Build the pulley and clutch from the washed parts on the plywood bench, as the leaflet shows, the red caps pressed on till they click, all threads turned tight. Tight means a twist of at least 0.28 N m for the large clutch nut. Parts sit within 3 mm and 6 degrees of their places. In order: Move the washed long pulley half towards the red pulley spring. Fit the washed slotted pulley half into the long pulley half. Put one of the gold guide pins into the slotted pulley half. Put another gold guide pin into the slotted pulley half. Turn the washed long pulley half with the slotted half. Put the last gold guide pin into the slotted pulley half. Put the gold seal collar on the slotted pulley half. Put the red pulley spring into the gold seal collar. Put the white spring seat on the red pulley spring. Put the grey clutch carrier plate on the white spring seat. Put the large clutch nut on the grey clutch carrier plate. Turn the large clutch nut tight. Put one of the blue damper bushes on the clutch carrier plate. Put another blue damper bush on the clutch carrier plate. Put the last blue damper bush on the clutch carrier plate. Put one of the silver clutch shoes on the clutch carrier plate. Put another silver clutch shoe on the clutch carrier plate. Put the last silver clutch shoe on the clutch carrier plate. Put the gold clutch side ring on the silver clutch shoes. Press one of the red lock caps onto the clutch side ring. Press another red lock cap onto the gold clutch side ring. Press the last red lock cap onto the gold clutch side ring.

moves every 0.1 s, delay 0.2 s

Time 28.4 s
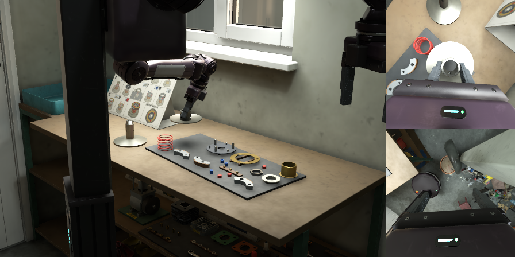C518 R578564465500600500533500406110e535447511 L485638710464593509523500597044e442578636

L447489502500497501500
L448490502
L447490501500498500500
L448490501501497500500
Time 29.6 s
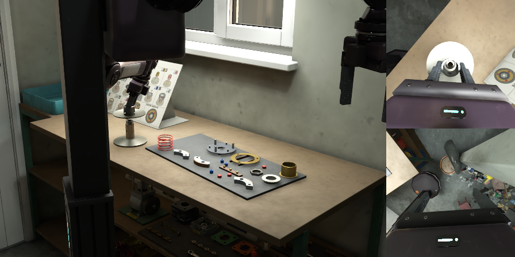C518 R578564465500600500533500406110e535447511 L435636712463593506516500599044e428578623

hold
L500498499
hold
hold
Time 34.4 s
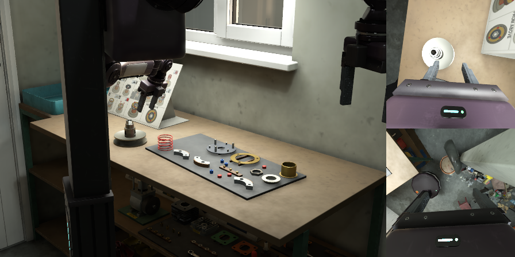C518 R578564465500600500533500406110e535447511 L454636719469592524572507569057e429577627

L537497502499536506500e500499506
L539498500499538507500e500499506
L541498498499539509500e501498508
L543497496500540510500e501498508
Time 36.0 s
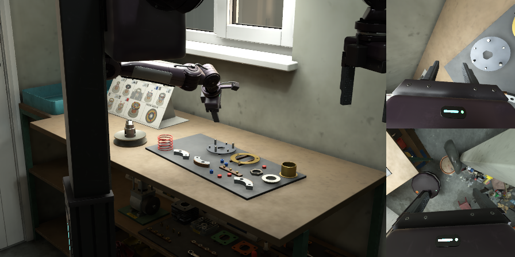C518 R578564465500600500533500406110e535447511 L526635696524579556470561427057e428573640

L521504459513540514500e501498506
L518504459513539513500e500497506
L514505459514537512500e500497506
L511505459514536511500e500497505
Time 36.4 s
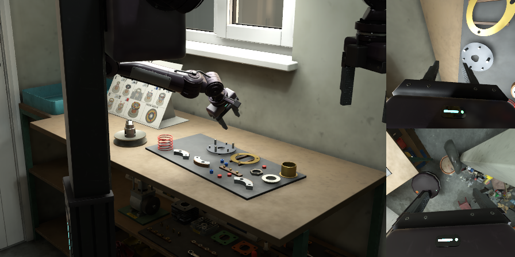C518 R578564464500600500533500406110e535447511 L536637678540576551424559473057e428571642

L508504460514535510500e500497505
L505504460514533509500e500498505
L502504462514531508500e500498505
L500504464513528507500e500498504
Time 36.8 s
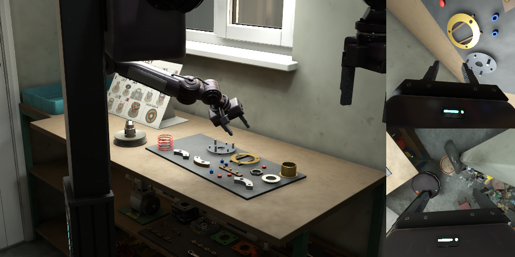C518 R578564465500600500533500406110e535447511 L541639660553574542415544530057e427570645

L498504466513526506500e500497504
L497504469512525505500e500497504
L496503471511523505500e500498504
L495503473510520504500e500498503
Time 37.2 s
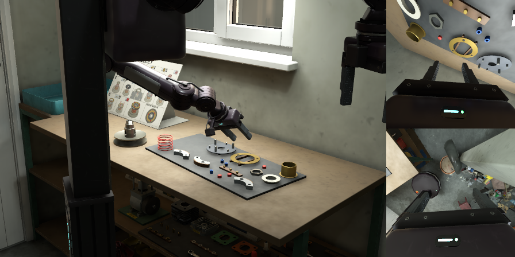C518 R578564464500600500533500406110e535447511 L541641644562572532433526570057e427568647

L495502477509518503500e500498503
L494502480508516502500e500498503
L494501482507513502500e500499503
L495501486506511501500e500499502
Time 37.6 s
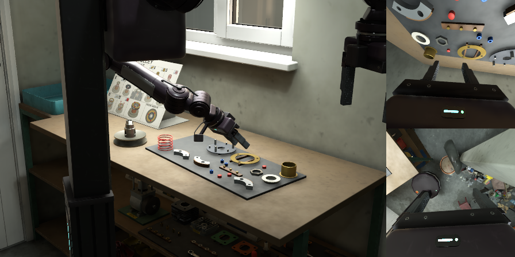C518 R578564464500600500533500406110e535447511 L539643633566571524457510590057e426567648

L496501489504509501500e500499501
L496501492503506501500
L497500494502504500500
L498500498501502500500
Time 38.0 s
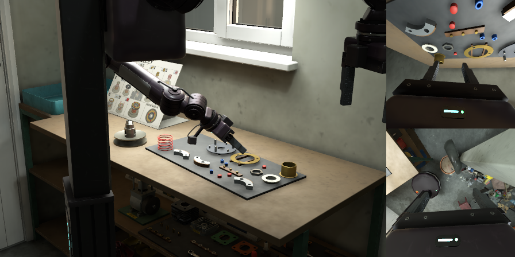C518 R578564464500600500533500406110e535447511 L538643627568571519471502596057e426567649

L499499500
hold
hold
hold
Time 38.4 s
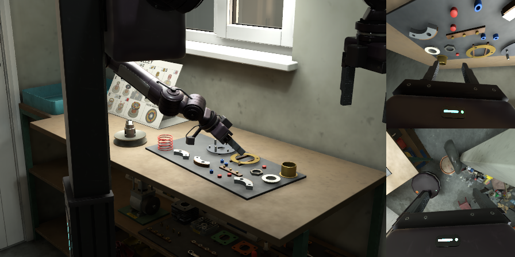C518 R578564464500600500533500406110e535447511 L537643626568571519474500596057e426567649

hold
hold
L499500501
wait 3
L499515500500500500467
L498529500
L498527500
L499519500
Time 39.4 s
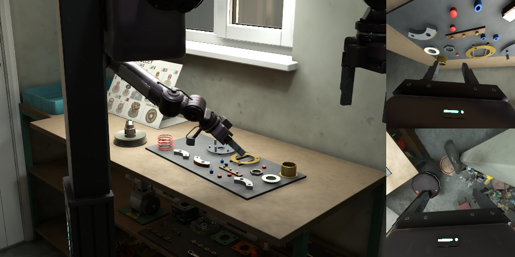C518 R578564464500600500533500406110e535447511 L537648627568571519474500596057e428569647

L499511500
L498505500
L498502500
L499501500
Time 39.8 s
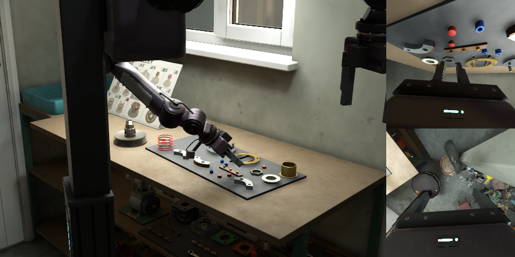C518 R578564464500600500533500406110e535447511 L537656627568571519474500596024e429570645

hold
hold
L499507500500501500490
L500515500
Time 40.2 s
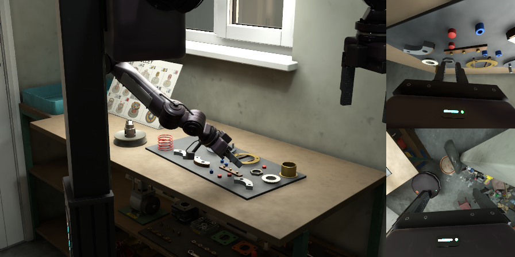C518 R578564464500600500533500406110e535447511 L537656626568571519474500596024e430571645

L500514500500500499500
L499510500
L499506500
L499503500
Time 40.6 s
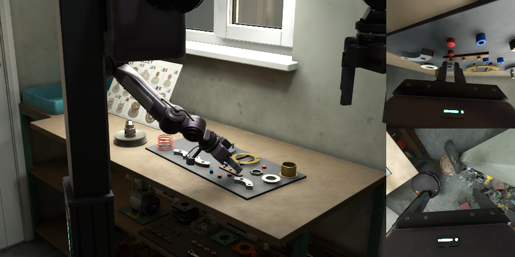C518 R578564464500600500533500406110e535447511 L537662627569570518474500597014e431572643

hold
hold
L499498500
L499496500
hold
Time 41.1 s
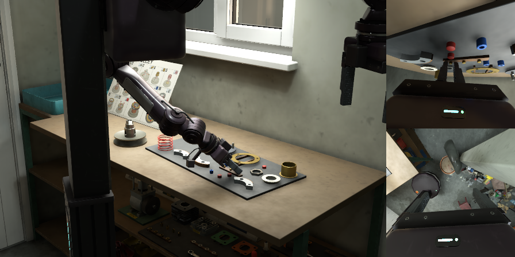C518 R578564464500600500533500406110e535447511 L537662626569570518474500597014e432572643

hold
hold
L499499500500500500486
hold
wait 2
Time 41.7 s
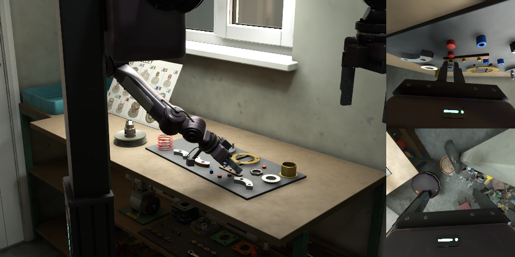C518 R578564464500600500533500406110e535447511 L537662626569570518474500597014e431572643

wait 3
L498499500
L498498500
L499497500
L499496500
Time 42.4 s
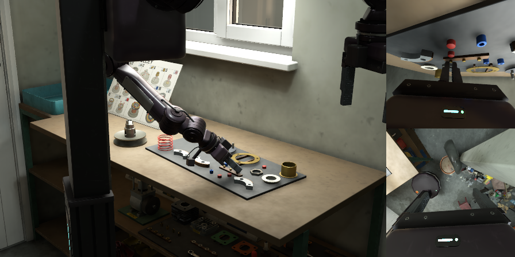C518 R578564464500600500533500406110e535447511 L537661626569570518474500597006e431572643

L499496500
L499494500
L499491500
L499490500
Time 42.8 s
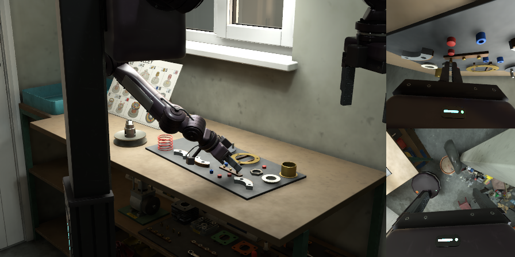C518 R578564464500600500533500406110e535447511 L537660626568571518474500597006e431571644

L499493500
L499496501
hold
hold
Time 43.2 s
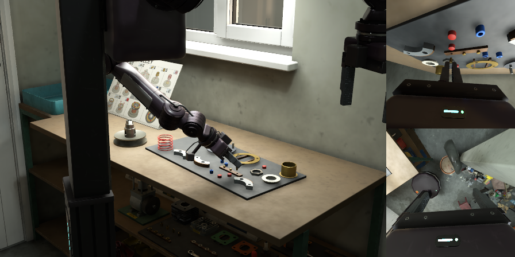C518 R578564464500600500533500406110e535447511 L537657626568571518474500597006e430570645

hold
L499481502501499500500
L499464505501498499500e490491508
L498467512502495498500
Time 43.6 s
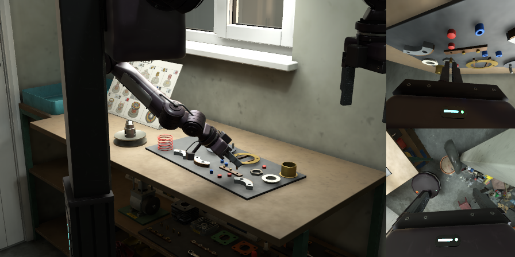C518 R578564464500600500533500406110e535447511 L537653627568570519474500596006e429570646

L497475521503491496500
L496478535505486494500
L495477548506481492500
L493476552507478491500
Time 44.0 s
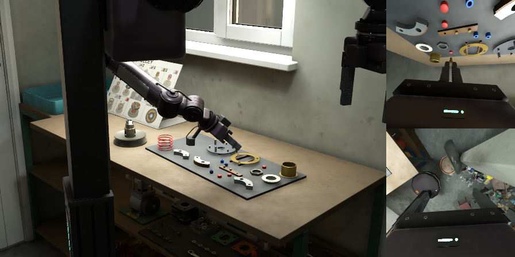C518 R578564464500600500533500406110e535447511 L536641636569565531461497592006e425567648

L491475553507477491500
L487475551506477490500
L483475550505477490500
L477476547503477490500
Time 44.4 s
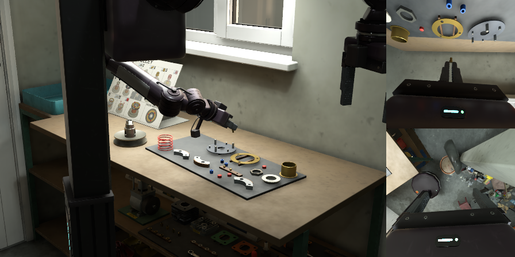C518 R578564465500600500533500406110e535447511 L533630659562552558433497574006e424568646

L472476544502477490500
L469476543501477489500
L467477541500478489500e493501492
L463479539499478489500e489503483
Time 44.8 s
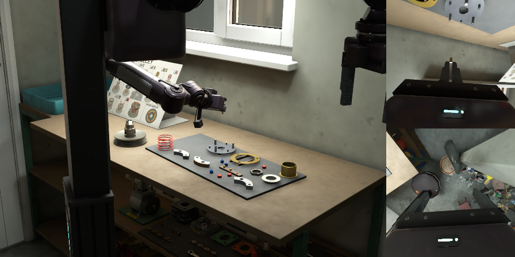C518 R578564464500600500533500406110e535447511 L522619679546542578412508547006e422568644

L461480536498477488500e487504475
L457482533497478487500e487503473
L454485530496478486500e486503471
L452489527494478486500e486499477
